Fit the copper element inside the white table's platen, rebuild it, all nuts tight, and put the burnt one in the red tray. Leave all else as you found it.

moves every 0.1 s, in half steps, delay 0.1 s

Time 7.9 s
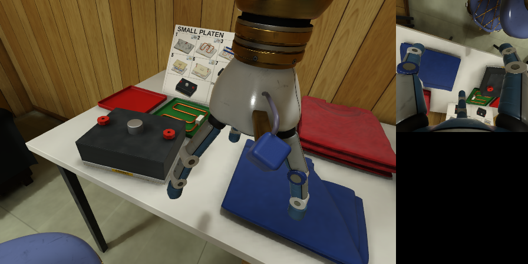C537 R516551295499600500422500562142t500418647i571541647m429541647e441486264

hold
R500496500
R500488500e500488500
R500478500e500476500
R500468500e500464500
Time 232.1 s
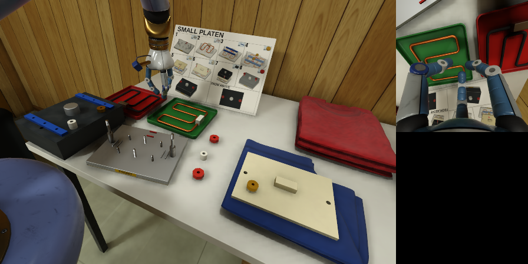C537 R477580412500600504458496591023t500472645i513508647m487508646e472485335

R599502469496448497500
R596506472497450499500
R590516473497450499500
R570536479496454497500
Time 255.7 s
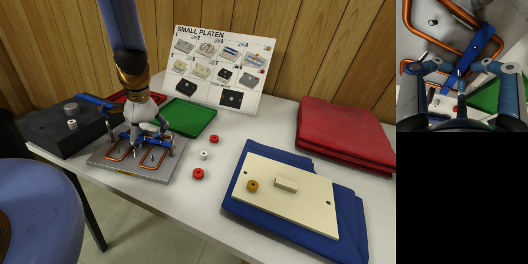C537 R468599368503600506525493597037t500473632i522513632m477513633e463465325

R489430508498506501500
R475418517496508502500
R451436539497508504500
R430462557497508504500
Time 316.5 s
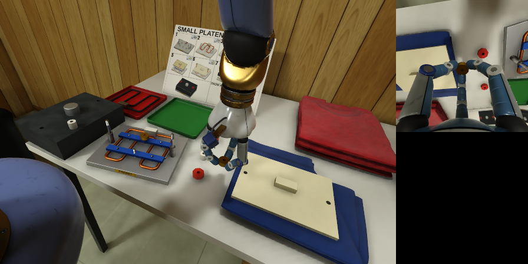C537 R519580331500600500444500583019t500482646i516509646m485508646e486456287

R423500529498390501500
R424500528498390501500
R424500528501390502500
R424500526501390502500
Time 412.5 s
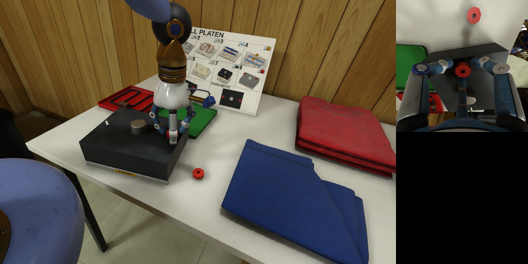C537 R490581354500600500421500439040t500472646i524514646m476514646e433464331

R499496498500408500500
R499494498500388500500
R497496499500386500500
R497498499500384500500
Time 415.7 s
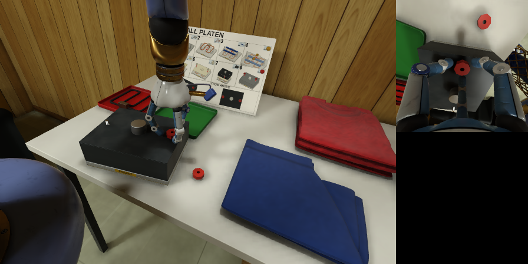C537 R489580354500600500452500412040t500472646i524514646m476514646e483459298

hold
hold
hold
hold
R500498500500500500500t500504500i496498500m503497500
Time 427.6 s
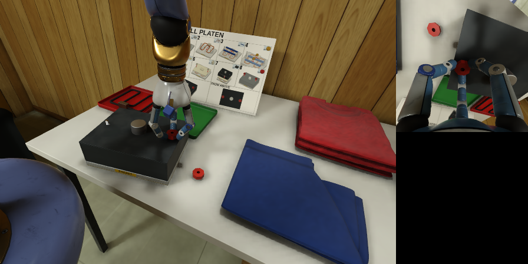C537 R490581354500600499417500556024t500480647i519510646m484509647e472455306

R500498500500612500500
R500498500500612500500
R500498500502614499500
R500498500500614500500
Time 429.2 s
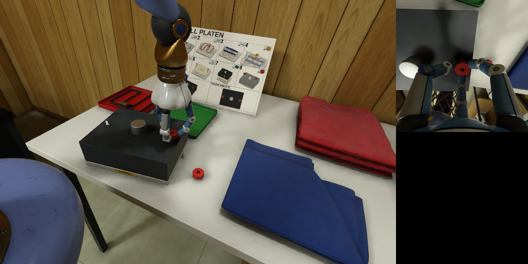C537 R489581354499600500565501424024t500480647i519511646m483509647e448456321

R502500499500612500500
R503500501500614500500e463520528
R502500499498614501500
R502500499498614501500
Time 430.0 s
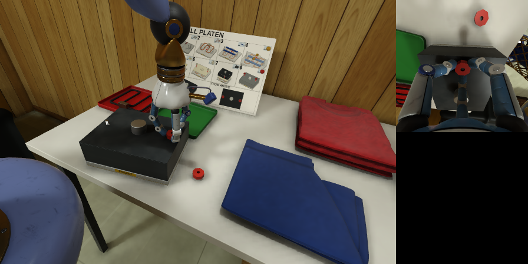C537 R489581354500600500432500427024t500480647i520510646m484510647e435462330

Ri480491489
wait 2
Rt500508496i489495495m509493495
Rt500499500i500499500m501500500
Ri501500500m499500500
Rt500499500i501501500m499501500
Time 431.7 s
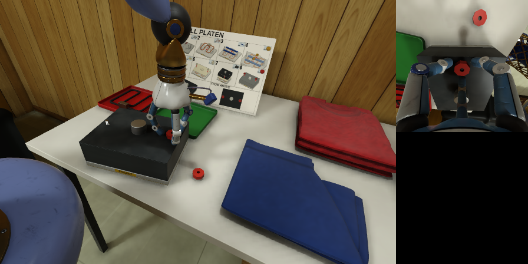C537 R490581354500600500433500426041t500472646i525514647m475514646e435463330

R500500500502406499500
R500500500499398498500
R500498500499396498500
R500498500500396500500
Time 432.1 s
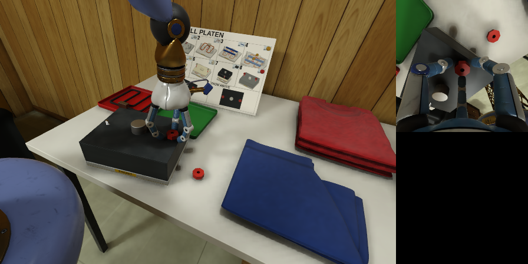C537 R489581354500600500504500400041t500472646i525514647m475514646e441459326

R501500497500398500500
R500498500500398500500
R500498500500396500500
R500498500500396500500
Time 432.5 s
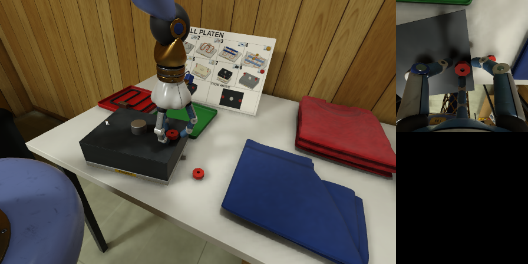C537 R489581354500600500566499425041t500472646i525514647m475514646e446456323

R500500500500420500500
R500500500500462500500
hold
hold
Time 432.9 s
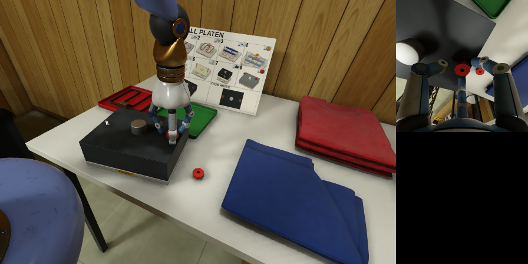C537 R489581354501600500593499462041t500472646i525514647m475514646e450455320

Rt500502500i497499500m502499500
Rt500504500i496498500m504498500
Ri496498500
Rt500504500i496498500m504498500
Rt500504500i496498500m504498500
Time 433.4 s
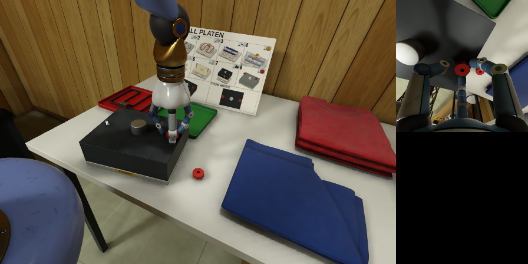C537 R489581354500600500592500462032t500476646i521512647m479512646e450455320

Rt500504500i496498500m504498500
Rt500504500i499500500m500499500
Rt500504501
Rt500505498i491495496m509495496
Rt500511494i482489490m518490490
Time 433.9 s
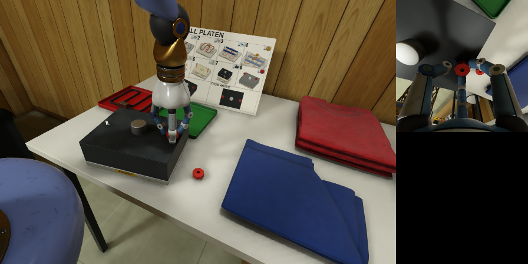C537 R489581354500600500592500462028t500480647i520512647m480512647e450455320

Rt500517490i475485485m525486485
Ri477486486m523487486
R500498500501502502500t500516492m522487488
R500498500501516502500
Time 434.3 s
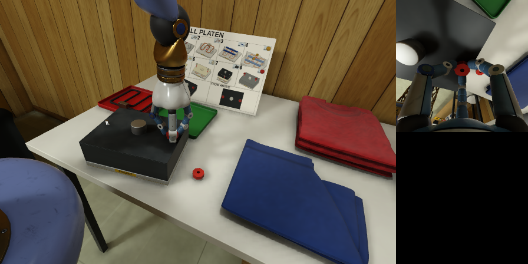C537 R489581354500600500592500461024t500481646i518511646m482511646e450455320

R500498500500530500500
R500498500500536500500
R499498503500538500500
R501498502500538500500i476490487m519484488
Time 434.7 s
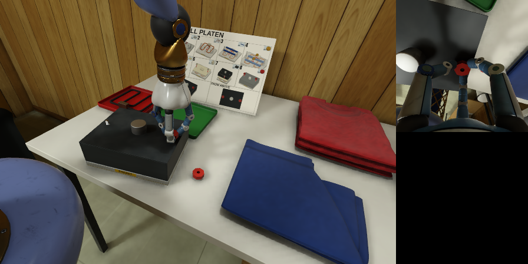C537 R489581354500600500582500443024t500480646i519508646m484513646e449455320

R501498502500538500500
R501498502500540500500i475491487m518483488
R501498502500540500500
R501498502500538500500i474492487m517482488
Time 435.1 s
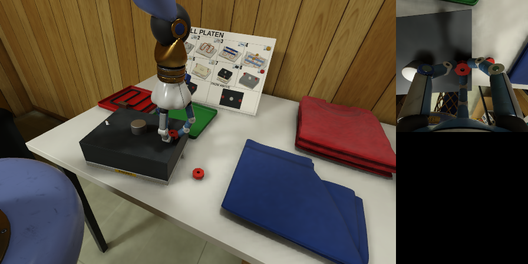C537 R489581354500600500563500422025t500481646i520508646m484513646e447456322

R501498502500538500500
R501498502502540499500
R501498502502538499500
R503498501500524500500i473493486m517481488
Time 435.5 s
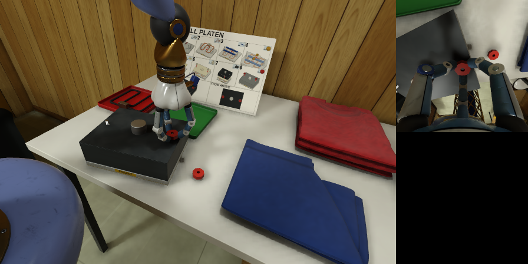C537 R489581354500600500539500408025t500481646i520508646m484512646e444457323

hold
Ri472495486m516481488
hold
hold
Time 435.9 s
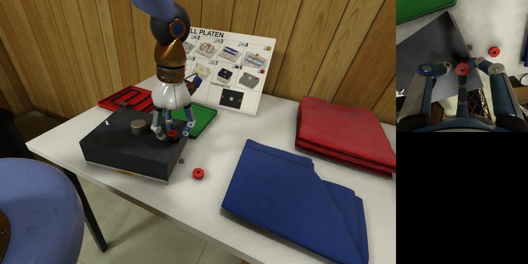C537 R489581354500600500533500406024t500481646i520508646m484510646e444457324

R503500501500516500500
R503500501500530500500
R502498499500534500500t501516492i471496486m517484489
R502498499500532500500
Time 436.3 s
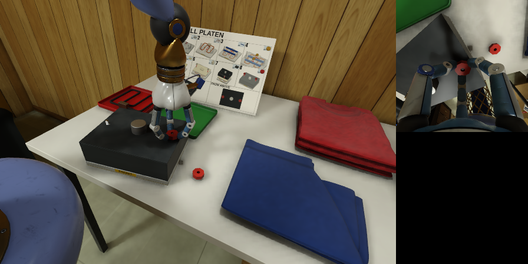C537 R489581354500600500521500402024t500481646i520508646m483509646e443458325

R502500499500522500500
hold
hold
R502498499500516500500
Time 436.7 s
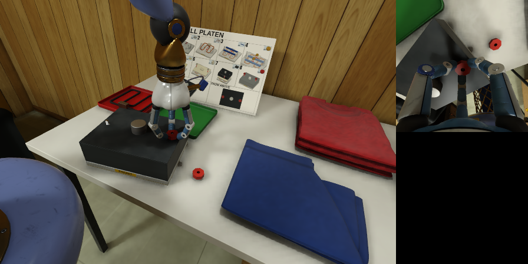C537 R489581354500600500509500400024t500481646i520508646m483509646e442458325

R502498499500530500500t501516492i470497486
R502500499500534500500
R502500499500532500500
R503500496500522500500t501516492i469498485
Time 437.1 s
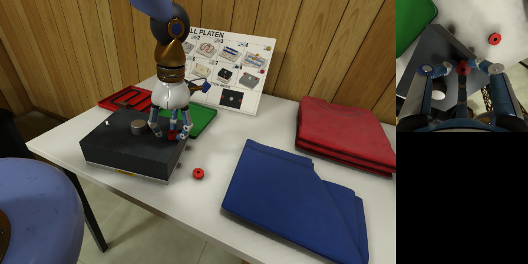C537 R489581354500600500491500400024t500481646i520508647m484510646e440459326

hold
hold
R501500497500516500500t501516492i469499485m515483489
R501500497500530500500
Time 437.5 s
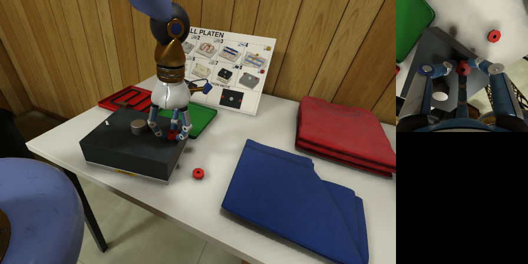C537 R489581354500600500484500401024t500481646i520508647m484510646e440459327

R503500496500536500500
R503500496500534500500t501516492i468500485m515482489
R498500496500522500500t501516492m517480487
Rt501516492i471502486
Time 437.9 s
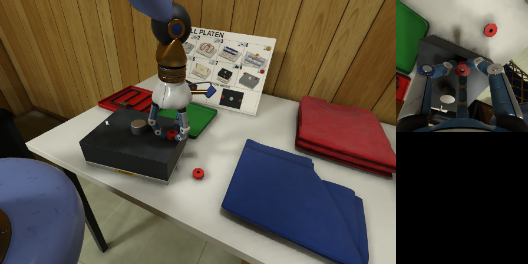C537 R490581354501600500463500407023t500481645i518507646m483512646e438460328

Rt501516492m517479487
Rt501516492
Rt501516492m517478487
Rt501516492
Rt501512495i478499490m515486491
Rt500504499i493500498m504494498
Rt500499500i500501500m499500500
R497498499i500502500m498500500
Rt500499499i500502500m498500500
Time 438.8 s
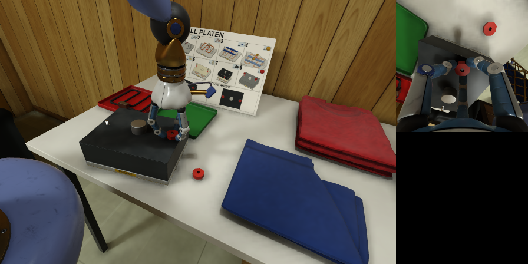C537 R490580354501600500461500408027t500479646i521506647m482513647e437460328

Rt500498500i500502500m498501500
Rt500494500i504505500m495502500
Rt500491500i506508499m494502500
Rt500494500i505508499
Ri503504500m497501500
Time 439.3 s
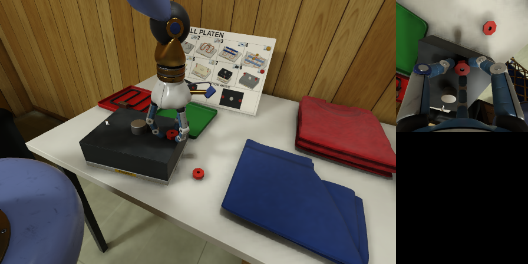C537 R490580354501600500461500408037t500473646i524511646m478515646e437460328

Ri501502501m498500500
Ri500500501
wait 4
R499480498
R503464496500492500500
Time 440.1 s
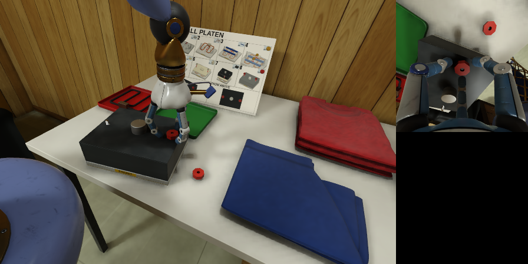C537 R490580354501600500461500408044t500470646i526515647m474515647e437460328

R514468488500458500500
R527482479498420501500
R535490473498402501500
R536494470500400500500
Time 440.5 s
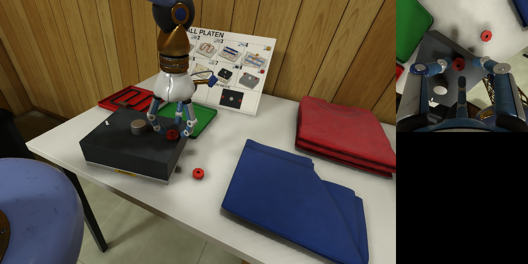C537 R492575352500600500491500400044t500470646i526515647m474515647e440456323

R535500468500398500500
R534504471500398500500
R534512473500400500500
R532518474502400499500
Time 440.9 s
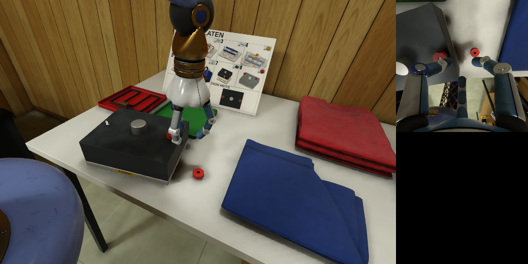C537 R500575345500600500562500421044t500470646i526515647m474515647e451453317

R525528478500398500500
R520536483500398500500
R515542490500398500500
R511544492500398500500
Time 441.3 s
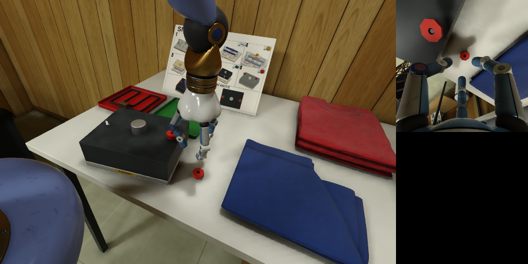C537 R505581341500600500599500485044t500470646i526515647m474515647e462454314

R506544495502400499500
R503542496502404499500
R502538499499420498500
R502532499500442500500
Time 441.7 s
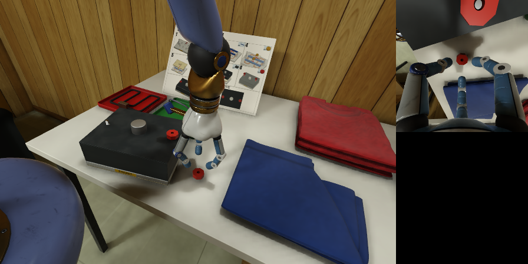C537 R507590339500600500583500556044t500470646i526515647m474515647e472459312

R500520500500468500500
R499508498500486500500
hold
hold
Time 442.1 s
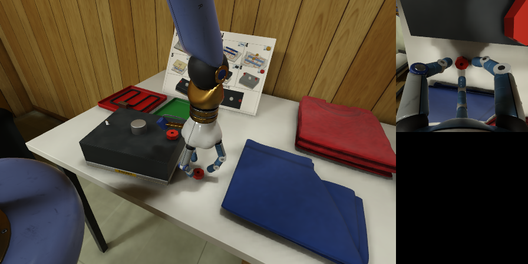C537 R507595339500600500562500578044t500470646i526515647m474515647e476462312

hold
R500500500
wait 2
R502512499
R502524499
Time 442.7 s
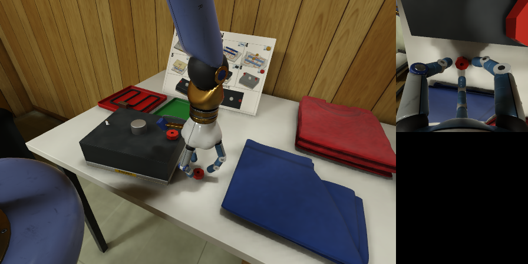C537 R507595339500600500563500578044t500470646i526515647m474515647e476462312

R503528501
R500524500
R500516500
R500504500502500499500
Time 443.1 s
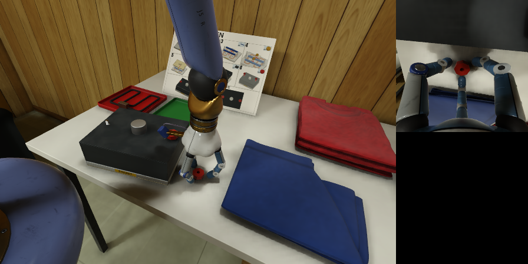C537 R508601339500600500563501578044t500470646i526515647m474515647e479465315

hold
hold
R500500500t500502501i497499500m502499500
Rt500504501i495498500m504498500
Rt500504500i495497500
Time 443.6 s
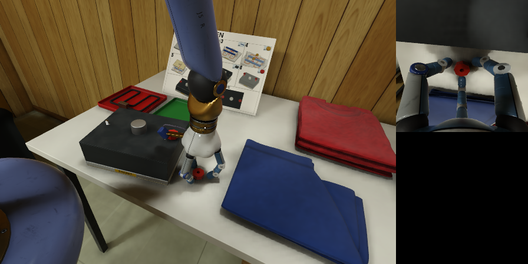C537 R508601339500600500563500578043t500471646i526515647m474515647e479466314

Rt500506500i495497500m504498500
Rt500506500i495497500m504497500
Rt500505500i495497500m504497500
Rt500505500i495497500m504497500
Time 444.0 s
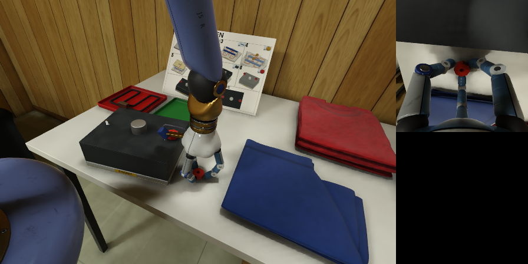C537 R508601339500600500563500578029t500478647i519511647m479512647e479466314

Rt500502499i498499499m501499499
Rt500506497i492495496m507496496
Rt500511495i486492492m514492493
Rt500514494i483490491m517491492
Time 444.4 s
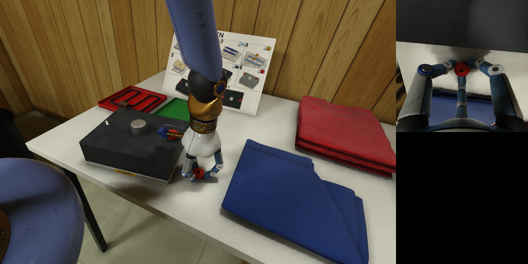C537 R508601339500600500563500578026t500479647i518511647m481511646e479466314

Rm516491492
hold
hold
R500482500500492500500m515491493
R500460500500476500500
